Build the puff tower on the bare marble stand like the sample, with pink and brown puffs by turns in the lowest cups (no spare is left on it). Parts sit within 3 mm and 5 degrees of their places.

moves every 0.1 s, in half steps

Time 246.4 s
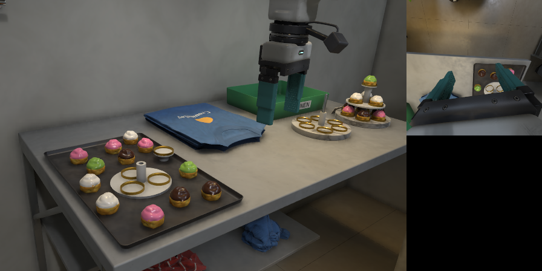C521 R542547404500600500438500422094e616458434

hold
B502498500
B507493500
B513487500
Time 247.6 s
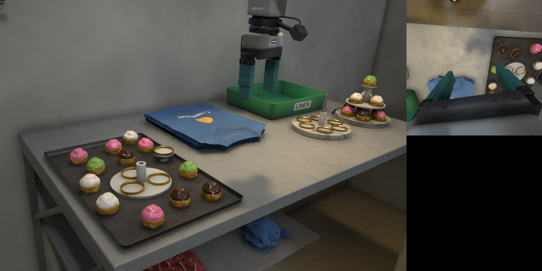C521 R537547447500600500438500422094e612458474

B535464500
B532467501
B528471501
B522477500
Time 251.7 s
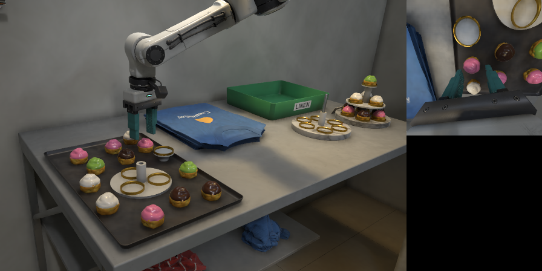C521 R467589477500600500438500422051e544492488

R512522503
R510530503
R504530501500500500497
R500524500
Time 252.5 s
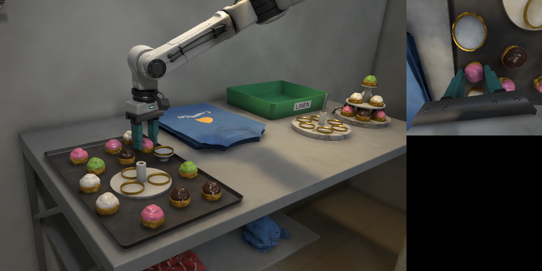C521 R469596478500600500438500422043e545498486

R500500500
R500498500500500500497
hold
R500496500
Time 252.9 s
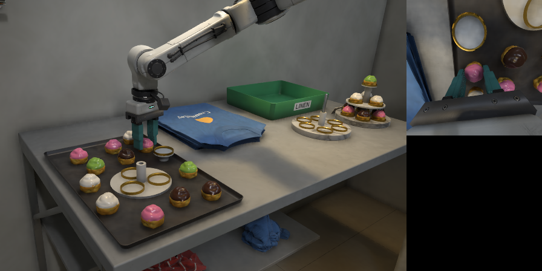C521 R469596478500600500438500422041e545498486

R506476502
R516454502500502500497e519468522
R543436510e545450540
R572430518500504500500e573446550
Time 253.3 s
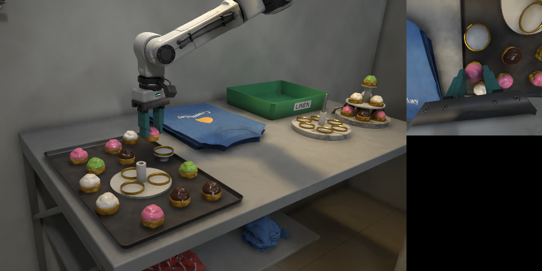C521 R475586479500600500437500422040e549492491

R601440526500506500500e602454552
R617454527500506500500e614462545
R625472529500506500500e619466536
R627482529498506499500e620470525
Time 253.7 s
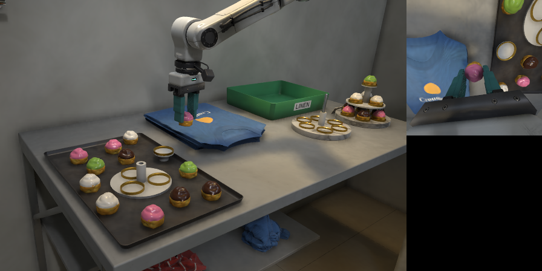C521 R499578485499600501434500425040e573483501

R627490529499506498500e620476515
R627494529501508498500e617478506
R629498530500508500500e621478497
R628500532500506500500e622476489
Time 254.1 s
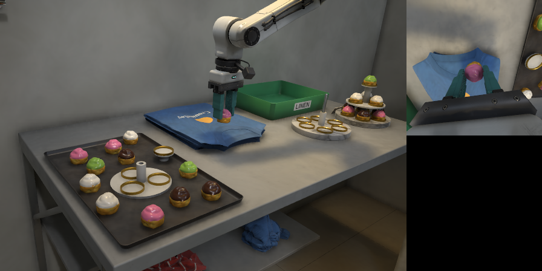C521 R526576492499600500430500429040e598478503

R627500529498506499500e616474481
R627500529499506498500e611474473
R627500529501506498500e605472467
R627500529500508500500e603468460
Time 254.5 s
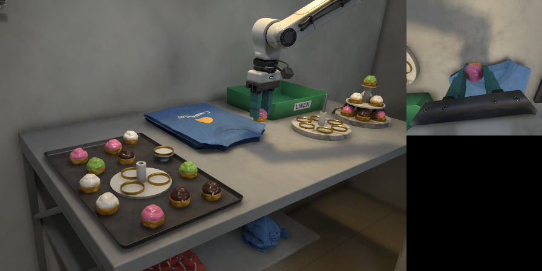C521 R553577499500600500427500432040e623472498

R626500531500508500500e598472455
R627500529500506500500e604492442
R627500529500506500500e599494436
R627500529500508500500e592500430
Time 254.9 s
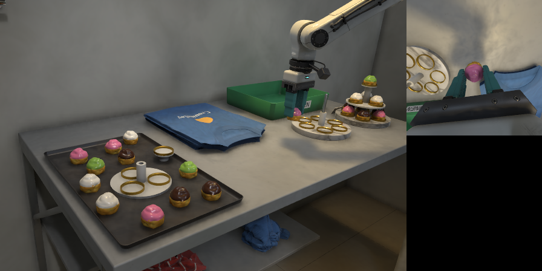C521 R580577506499600500423500436040e645469486

R626500531501508498500e583502428
R626500531501506498500
R625500535500506500500e560498434
R624500541500506500500e550504441
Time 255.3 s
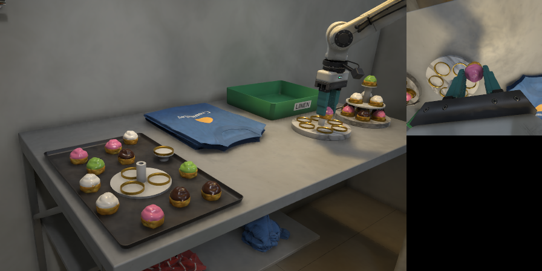C521 R607577513500600500420500440040e661468472

R610500558500508500500e528500468
R594500580501506498500e499498502
R564502605501504498500e474510532
R538506617500504500500e456524552
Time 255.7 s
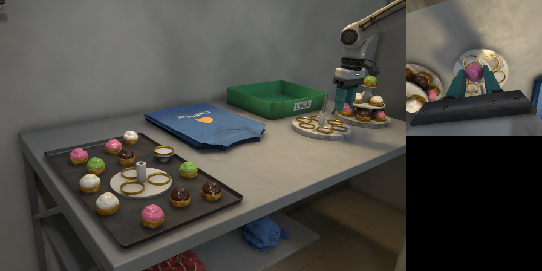C521 R624577532500600500418500443040e662469470

R520526607500504500500e446540558
R512548584
R505552549
R501542517
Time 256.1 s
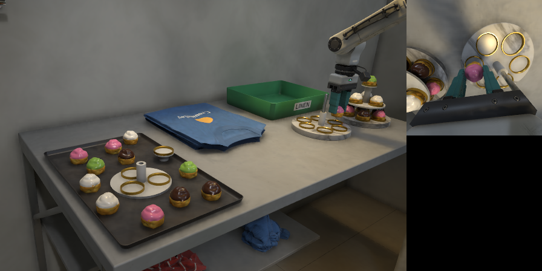C521 R626586547500600499417499444040e652479480

R499524502
R498510499
hold
hold
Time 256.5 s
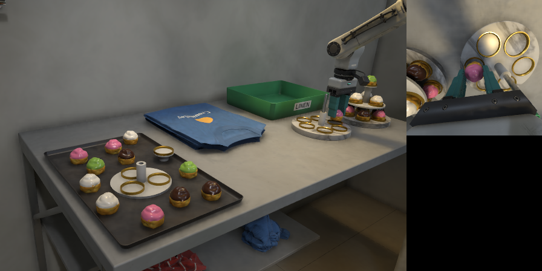C521 R626589547500600500417500444040e651482480

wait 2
R500500500
R498504499
R499508498
R499510498
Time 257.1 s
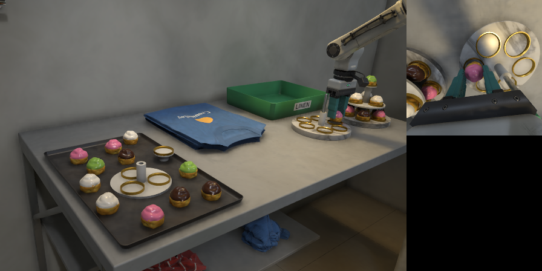C521 R626590547500600500417500444040e650482480

R500510500
R500512500
R500510500500500500511
hold
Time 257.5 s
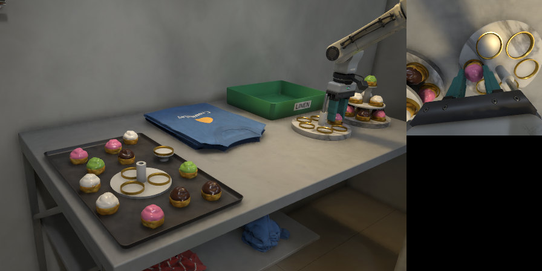C521 R626592547500600500417500444040e650484480

hold
R500500500
hold
hold
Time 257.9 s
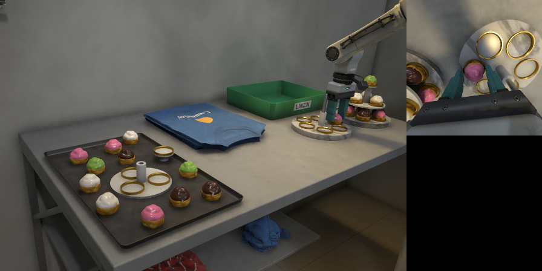C521 R626592547500600500417500444051e650484480

hold
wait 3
R500476500
R500450500e514460494
R498414499e518432495
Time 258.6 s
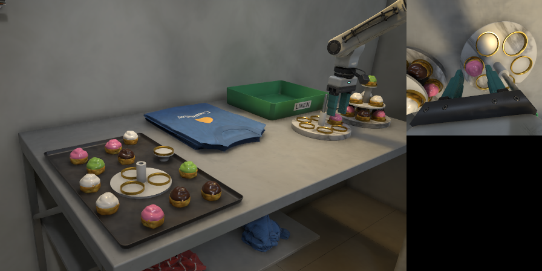C521 R626585547500600500417500444051e651481480

R494392500500500500500e519418491
R484376504
R468378510
R435400517500498500500e478440519
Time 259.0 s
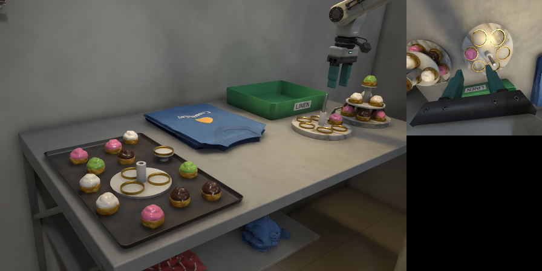C521 R621560548500600501417500445051e654464478

R405432521500496500500e460458532
R382472513498494499500e446482543
R377502493498492499500e449500540
R386518455500492500500e468502524
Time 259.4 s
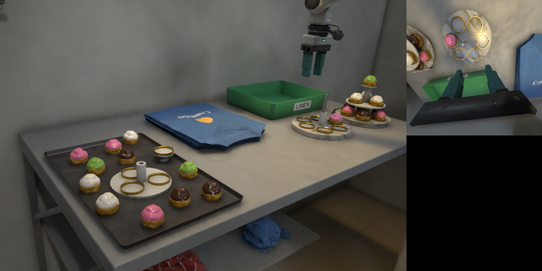C521 R596555548500600500420500440051e644459486

R401524422500490500500e487498509
R416524400499490502500e498498501
R425524392499490502500e502502499
R430522387500490500500e502508501
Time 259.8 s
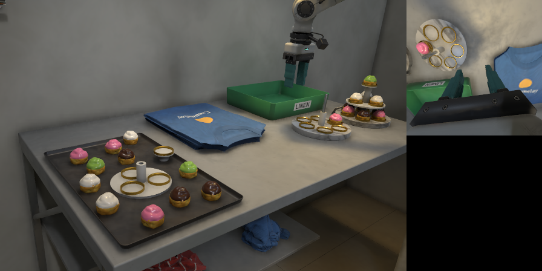C521 R579561527500600500424500435051e642459487

R430522387500488500500e494516507
R430524387499488502500e484522512
R430524387499490502500
R430524387500490500500
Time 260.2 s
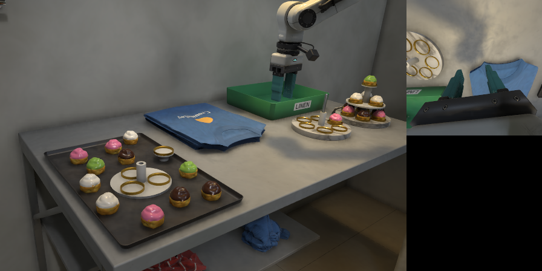C521 R564566503500600501430500429051e639463490

R429524389500490500500
R429524389498490499500e446556529
R429522389498490499500e436560530
R429522389500490500500e423566528
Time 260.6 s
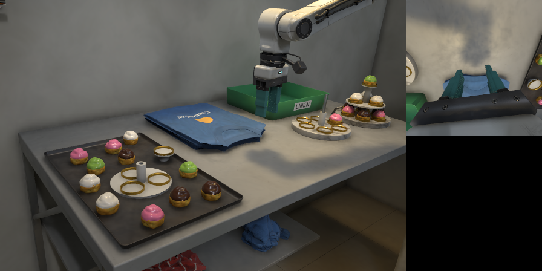C521 R550571479500600500435500424051e628476495

R430524387500490500500e416574524
R430522387500488500500e403576519
R430524387499488502500e395578510
R429524389499490502500e383574502
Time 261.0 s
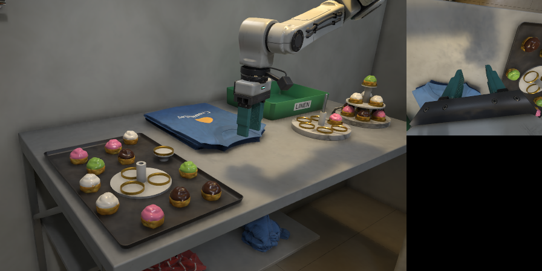C521 R535576454500600500442500419051e608492499

R429524389500490500500e376576492
R429524389500490500500e373576479
R431524389500490500500e374570467
R436528397500490500500e385564457
